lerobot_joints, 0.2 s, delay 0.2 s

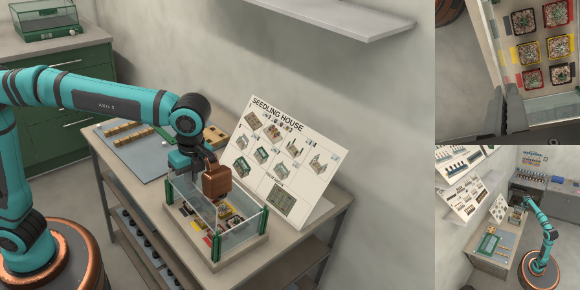R joints 58 5 87 0 87 42, 402 -556 219, -1 0 -100, 98 -18 -1, 2. Base. Camera -60 -1062 865, 60 54 -60, 69 -72 4
{"j1.pos": 58.4, "j2.pos": 5.3, "j3.pos": 87.5, "j4.pos": -0.2, "j5.pos": 87.3, "j6.pos": 41.7, "grip.pos": 2, "forward.pos": 0.0, "left.pos": 0.0, "turn_left.pos": 0.0}

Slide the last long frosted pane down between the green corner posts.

{"j1.pos": 58.5, "j2.pos": 5.3, "j3.pos": 88.6, "j4.pos": -0.2, "j5.pos": 86.2, "j6.pos": 41.7, "grip.pos": 0, "forward.pos": 0.0, "left.pos": 0.0, "turn_left.pos": 0.0}
